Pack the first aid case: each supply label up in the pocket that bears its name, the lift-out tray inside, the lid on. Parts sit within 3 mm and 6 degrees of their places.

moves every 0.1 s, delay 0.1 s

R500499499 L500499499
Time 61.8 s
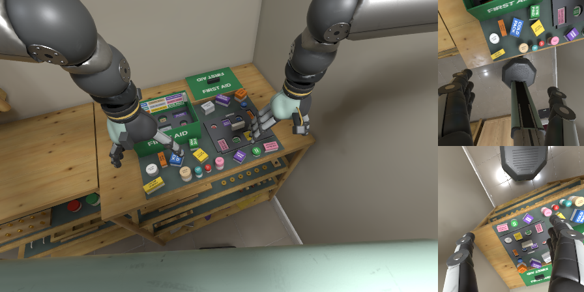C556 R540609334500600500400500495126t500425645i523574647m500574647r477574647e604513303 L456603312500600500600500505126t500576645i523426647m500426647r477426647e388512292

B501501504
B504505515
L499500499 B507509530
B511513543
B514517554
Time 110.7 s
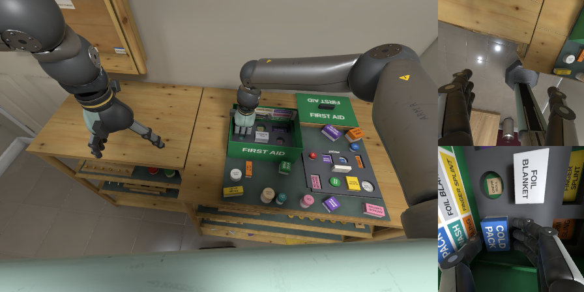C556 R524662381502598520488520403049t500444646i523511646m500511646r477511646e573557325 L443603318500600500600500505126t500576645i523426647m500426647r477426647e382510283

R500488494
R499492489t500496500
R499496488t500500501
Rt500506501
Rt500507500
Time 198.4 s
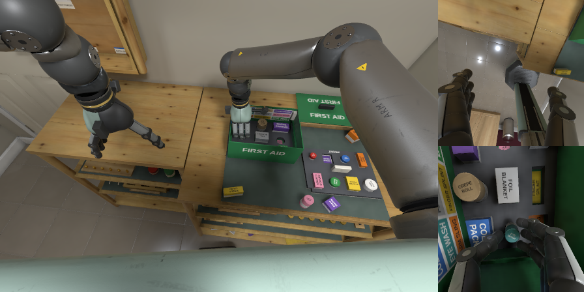C557 R523659374514599494488496401032t500476645i523519645m500526647r477518645e553549326 L443603318500600500600500505126t500576645i523426647m500426647r477426647e382510283

R501480499
R501468498
R504462495500501500500i500501501m500499500
R508463490500502500500
R515471481500504500500i500501500
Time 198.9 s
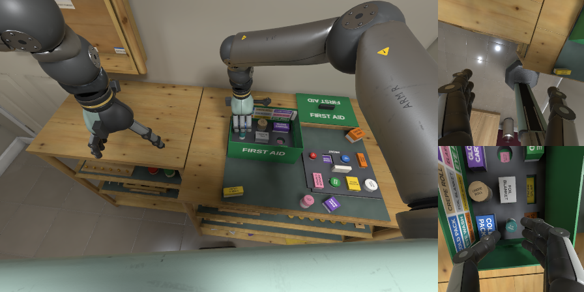C557 R523646373514599495488496401037t500472645i523525646m500527647r477526646e557540326 L443603318500600500600500505126t500576645i523426647m500426647r477426647e382510283

R523483469500507500500
R531492458500509500500
R537497451501510500500
R539499447501511500500
R539499445500511500500
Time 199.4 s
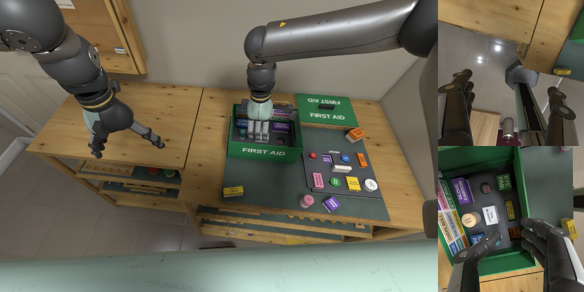C557 R536637355513599494474498403037t500472645i523526646m500527647r477526646e581532321 L443603318500600500600500505126t500576645i523426647m500426647r477426647e382510283

R539500445500511500500
R538501446500511500500
R539506446500512500500
R539515446500512499500e541511471
R536523449500510499500e534515473
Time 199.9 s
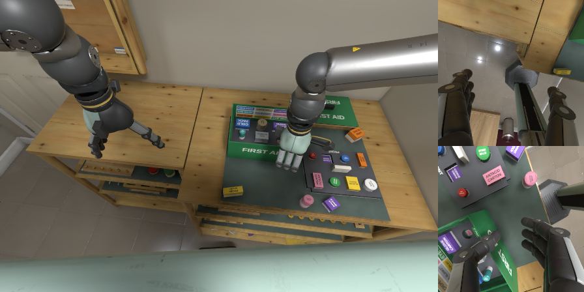C556 R558638326511599493454499411037t500472645i523526646m500527647r477526646e611534307 L443603318500600500600500505126t500576645i523426647m500426647r477426647e381510283

R532529455500509499500e530520475
R524528465500508500500
R516520476500505500500
R508510487
hold
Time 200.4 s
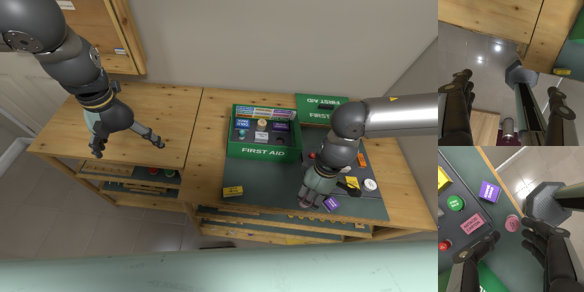C556 R573653305511599492440500420037t500472645i523526646m500527647r477526646e626544294 L443603319500600500600500505126t500576645i523426647m500426647r477426647e381510283

R500500498
hold
hold
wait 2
R499499500
hold
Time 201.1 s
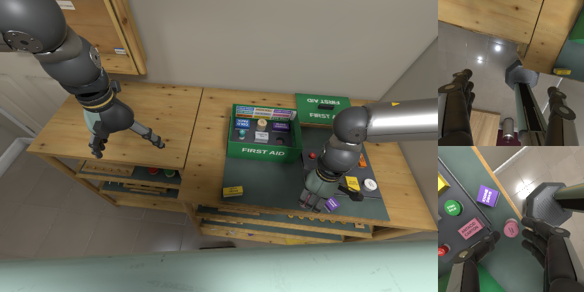C556 R574654304511599492440500420037t500472645i523526646m500527647r477526646e626545293 L443603319500600500600500505126t500576645i523426647m500426647r477426647e381510283

hold
R499500499
hold
Rt500498500i500502500m500501500r500502501
R500502499500501499500
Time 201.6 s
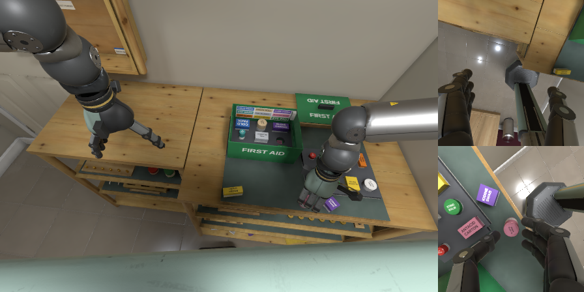C556 R574654304511599492440500420037t500472645i523526646m500527647r477526646e626545294 L443603319500600500600500505126t500576645i523426647m500426647r477426647e381510283

R500507498r500502500
R500513498
R500516499
R499514499
R499509499
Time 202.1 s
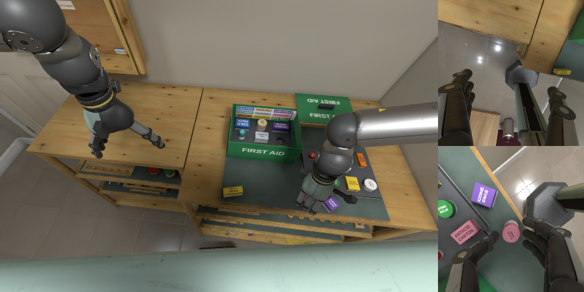C556 R574660304512599492439501421040t500470645i523528647m500528647r477528646e625548295 L443603319500600500600500505126t500576645i523426647m500426647r477426647e381510283

R500504499
hold
hold
hold
Rt500504500i500497500m500496500r500497500
Rt500505500i500495500m500494500r500495500
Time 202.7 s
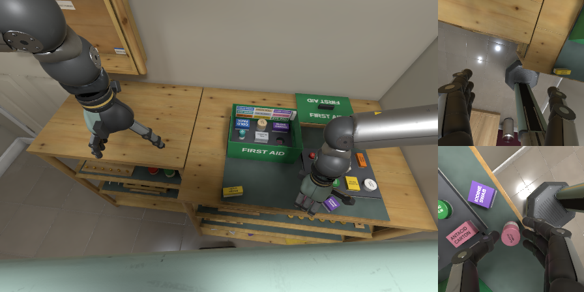C556 R574662304512599492439501421040t500470645i523528647m500527647r477528646e624549296 L443603319500600500600500505126t500576645i523426647m500426647r477426647e381510283

Rt500505500m500494500
Rt500505500i500495500m500494500r500495500
Rt500502500i500495500m500499499r500495500
Rt500504499i500499500m500497499r500499500
Rt500511497i500497499m500493498r500497499
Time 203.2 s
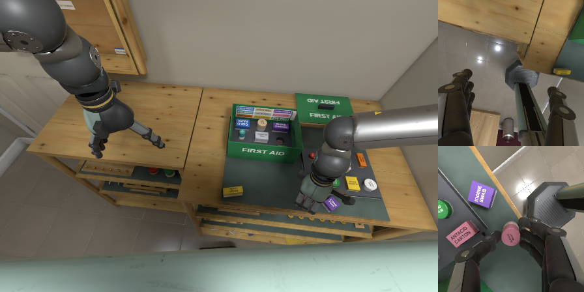C556 R574662304512599492439501421030t500475645i523521647m500523647r477521646e624549296 L443603319500600500600500505126t500576645i523426647m500426647r477426647e381510283

Rt500518494i500494498m500489497r500494498
R499496499t500518493i500493497m500487496r500493497
R499491499t500517493i500493498m500483495r500493498
R500480500t500514495m500480494
R500468502t500512496m500478494
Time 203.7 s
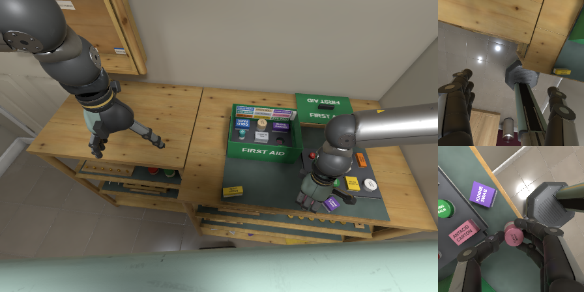C556 R574659303512599492439501421027t500482643i523514644m500526648r477514644e625548296 L443603319500600500600500505126t500576645i523426647m500426647r477426647e381510283

R498458510500498500500t500511496m500480494
R496452522500495500500t500510497i500501501m500484496r500499500
R493453537500491499500t500508497i500502501m500485496r500501500e487468509
R491461551499488499500t500507498i500503501m500486496r500501501e477464518
R490474559499486500500t500506499r500502501e471474523
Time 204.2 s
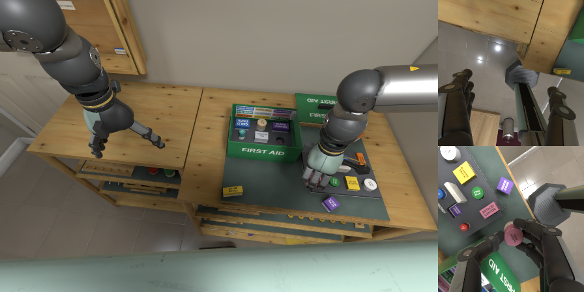C556 R571635317512599494448501415027t500481644i523513644m500526648r477514644e624536294 L443603319500600500600500505126t500576645i523426647m500426647r477426647e381510284

R489485563500485500500t500505499i500502501m500487497e469485526
R489494564500485500500t500505499m500486497e465493529
R490499563501485500500t500505498i500502500m500488497r500502500e464498528
R491504559501486500500t500504498i500502500m500489497e463503527
R491512552501487500500t500503499r500503501e464508525
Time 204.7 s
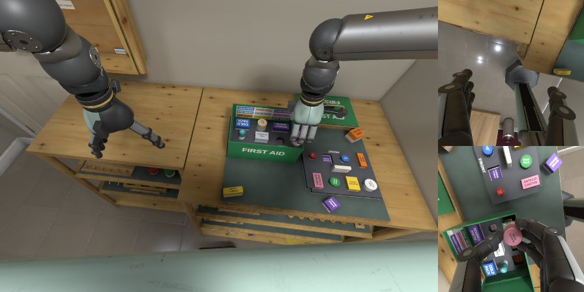C556 R566630352514599496474500404028t500479645i523516645m500525648r477516645e607527307 L443603318500600500600500505126t500576645i523426647m500426647r477426647e382510283

R493523541501490500500t500505499m500487497r500501501e470518522
R496534527501493500500t500509497i500499500m500486496r500499500e478527518
R499538513t500511496i500497500m500486496r500497499
R501538503m500486496
R502531498t500510497
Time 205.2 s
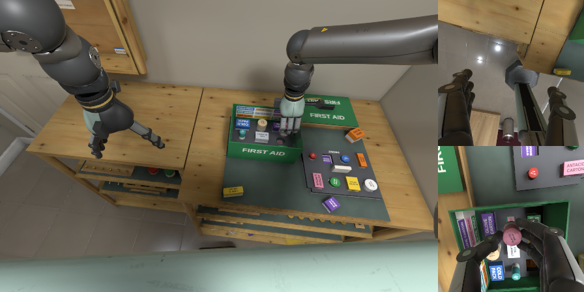C557 R563646369514599498487500401027t500479645i523516645m500524648r477516645e593537318 L443603318500600500600500505126t500576645i523426647m500426647r477426647e382510283

R501520497i500500499m500488497
R500510498t500508498i500501500r500501500
R500503499t500507498
Ri500502501
Rt500506498
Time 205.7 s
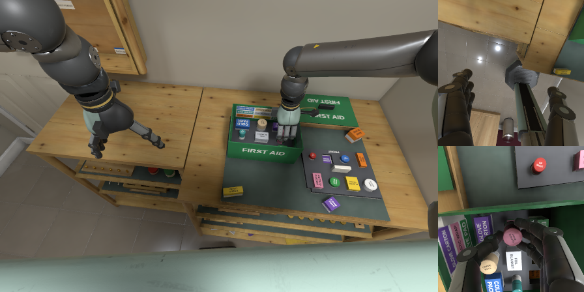C556 R563654369514599499487501401028t500479645i523515645m500524648r477516645e592543319 L443603318500600500600500505126t500576645i523426647m500426647r477426647e382510283

R500499498500499500500
Rm500487496
R500499499
R501500500499500500500
R502501501496500500500t500508498m500487496
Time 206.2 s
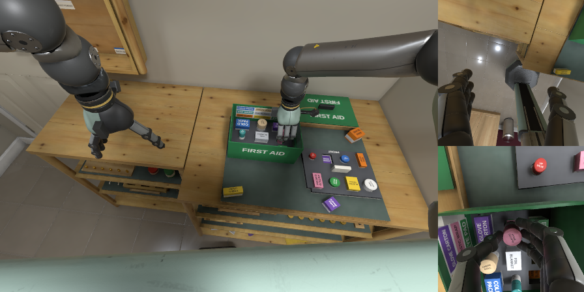C556 R563654369514599499488500401028t500478645i523516646m500524648r477516645e592543319 L443603318500600500600500505126t500576645i523426647m500426647r477426647e381510283

R501502501495499500500i500499500m500486496
R500503500t500509498
R500505499
R501505498t500508498m500488497
R501504498t500507498i500501500m500489497
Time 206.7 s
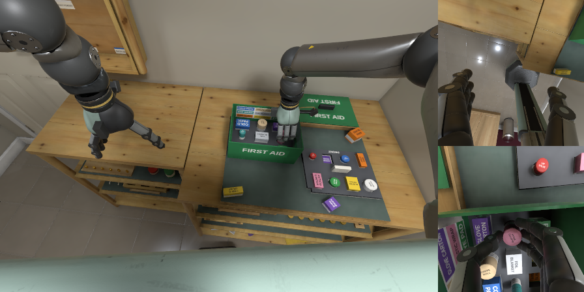C557 R564656369514599494489495401028t500478645i523516646m500524648r477516645e589545321 L443603318500600500600500505126t500576645i523426647m500426647r477426647e382510283

R500505499t500505499r500501501
R500505499t500504499i500502500m500490497r500502501
R500505499
R500504499i500502500m500491497
R500503498t500504498r500501500
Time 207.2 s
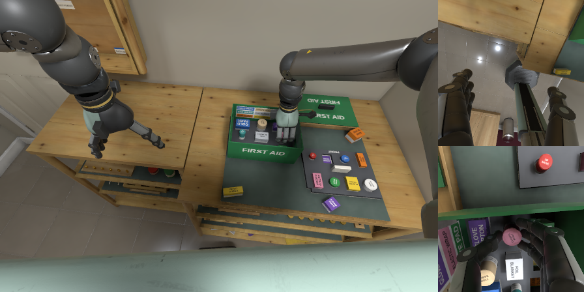C556 R564659369514599494489495401028t500478645i523517646m500523648r477517646e588547321 L443603318500600500600500505126t500576645i523426647m500426647r477426647e382510283

Rt500505498m500490497
Rt500507498i500499500m500489497r500499500
Rt500511496i500497499m500487496r500497499
Rt500514496i500495499m500486496r500496499
Rt500507498i500499499m500493498r500499499
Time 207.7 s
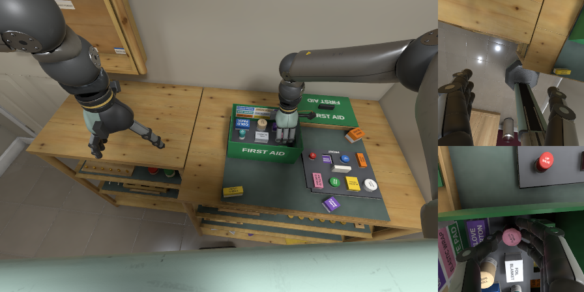C556 R564660369514599494489496401028t500478645i523517645m500523647r477516645e588548321 L443603318500600500600500505126t500576645i523426647m500426647r477426647e381510283

R500500499t500499501i500502501m500499500r500502501
Rt500498501i500504501m500499500r500503501
R500499499t500497500i500504501m500500499r500503501
Ri500503500r500503500
R501498499t500498500i500503500m500501500r500503500
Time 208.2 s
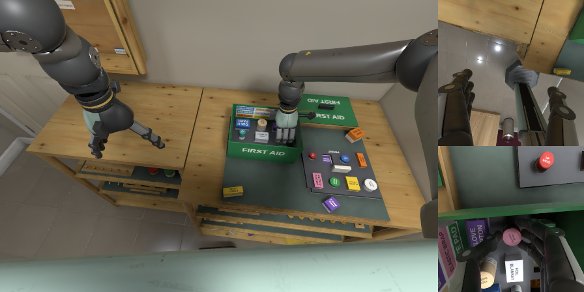C556 R564660369514599494489496401031t500476646i523519646m500525647r477518646e588548321 L443603318500600500600500505126t500576645i523426647m500426647r477426647e382510283

Rt500495500i500505500m500504500r500506500
R500497499t500494500i500507501m500505500r500508501
R500495499i500507501m500503500r500507501
R500490499m500501499
R500480499r500503500
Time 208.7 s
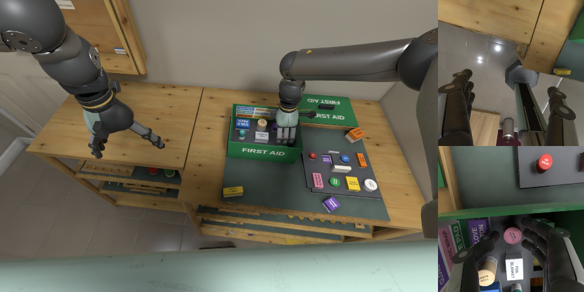C556 R564659369514599494489495401041t500470645i523526646m500529647r477526647e588547321 L443603318500600500600500505126t500576645i523426647m500426647r477426647e382510283

R500468499
R504461498500502500500i500501500
R510458499500504501500
R522463499501509502500
R537474500502515502500
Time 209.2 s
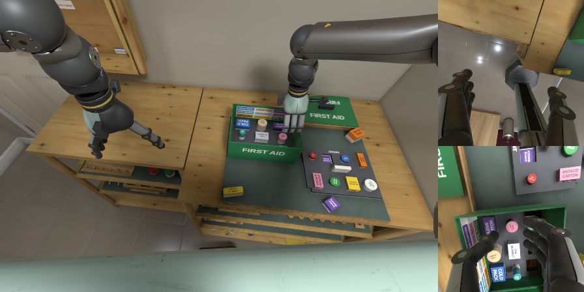C556 R567640369513599494484496401042t500469645i523528647m500529646r477529647e593538318 L443603318500600500600500505126t500576645i523426647m500426647r477426647e382510283

R551485500503520502500
R560494500504524502500
R565501500505526502500
R566507500505526502500
R565514500505526501500
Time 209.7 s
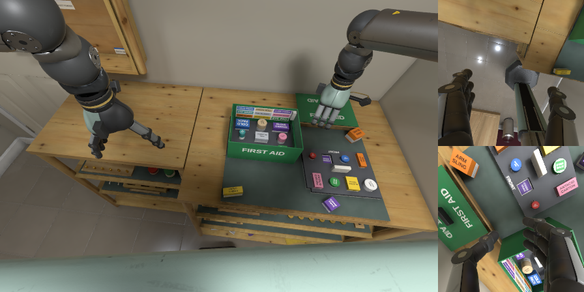C556 R597635370506600497445501417042t500469645i523528647m500529646r477529647e611537307 L443603318500600500600500505126t500576645i523426647m500426647r477426647e381510283

R565524500505526500500e515517489
R560531500505524499500
R553533500505522499500
R541529499504517499500e503526500
R527520499503511499500e500522501
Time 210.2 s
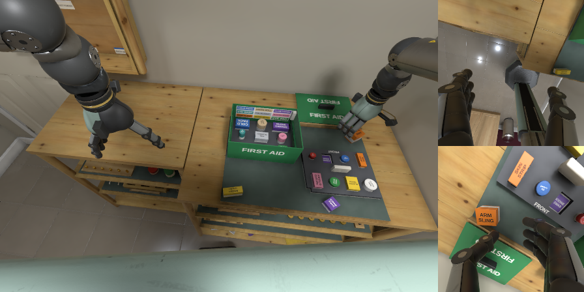C556 R630651371506600503414506450042t500469645i523528647m500529646r477529647e620547301 L443603318500600500600500505126t500576645i523426647m500426647r477426647e381510283

R513510499502506499500e498511502
hold
hold
hold
hold
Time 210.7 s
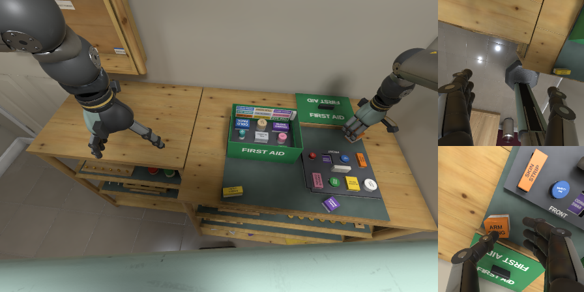C556 R636655371507600504410508457042t500469645i523528647m500529646r477529647e620552300 L443603318500600500600500505126t500576645i523426647m500426647r477426647e381510283

R500499499
Rt500490499i500491500m500491500r500491500
Rt500473499i500487499m500488499r500487499
Rt500476500i500487499m500487499r500487499
Rt500482500i500487498m500487499r500487498
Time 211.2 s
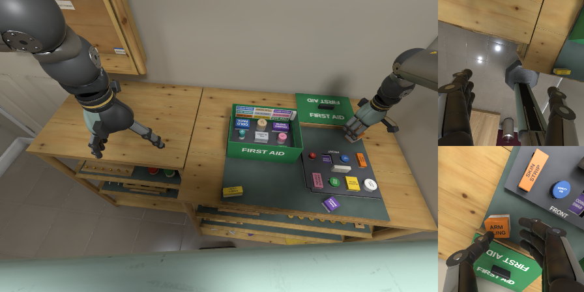C556 R636655371507600504410508457047t500455646i523519646m500520646r477520646e620552300 L443603318500600500600500505126t500576645i523426647m500426647r477426647e381510283

Rt500487500i500487498m500487498r500487498
Rt500489499i500488497m500487497r500488497
Rt500490500r500492498
Rt500492500i500496499
Rt500495500
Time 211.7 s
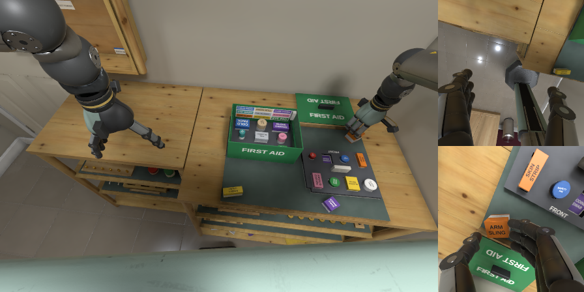C556 R636655371507600504410508457050t500436645i523503643m500503643r477504643e620552300 L443603318500600500600500505126t500576645i523426647m500426647r477426647e381510283

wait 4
R498498499
hold
hold
hold
R499502498t500496499
R499506498500501501500
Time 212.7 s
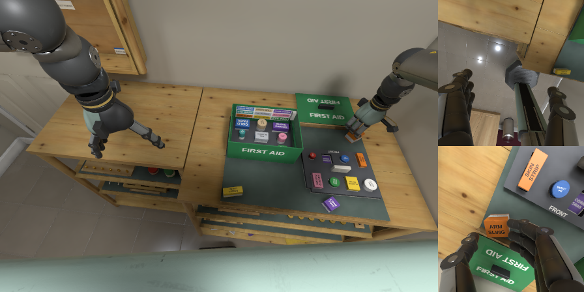C556 R636655371507600504410508457052t500433645i523503643m500502643r477503643e620552300 L443603318500600500600500505126t500576645i523426647m500426647r477426647e381510283

R499512499
R498515499
R498512499
R500507498
R501502499
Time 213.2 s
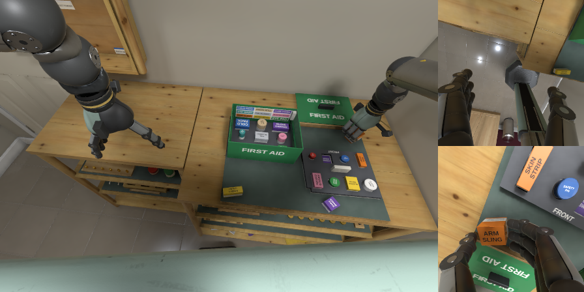C556 R635662371506600504410507458056t500429644i523503643m500502643r477503643e618556302 L443603318500600500600500505126t500576645i523426647m500426647r477426647e381510283

R501501499
hold
hold
hold
Rt500506501
hold
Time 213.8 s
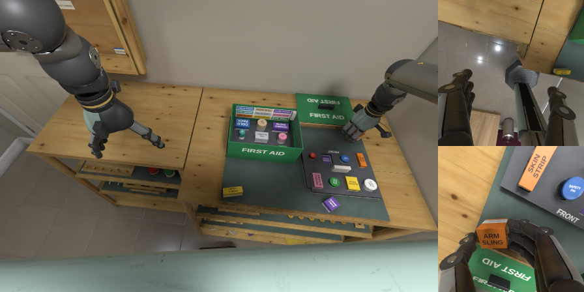C556 R636663371506600504410507458056t500429644i523503643m500502643r477503643e618557302 L443603318500600500600500505126t500576645i523426647m500426647r477426647e381510283

Rt500506501
Rt500506501
Rt500506501
Rt500507501
Rt500508501
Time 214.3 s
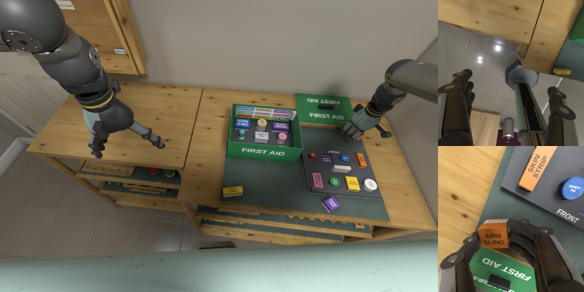C556 R636663371506600504410507458048t500437646i523503643m500502643r477503643e618557302 L443603318500600500600500505126t500576645i523426647m500426647r477426647e381510283

Rt500508501
Rt500509501
Rt500509501
Rt500509501i500499499m500498500r500498499
Rt500510501m500496499r500497499
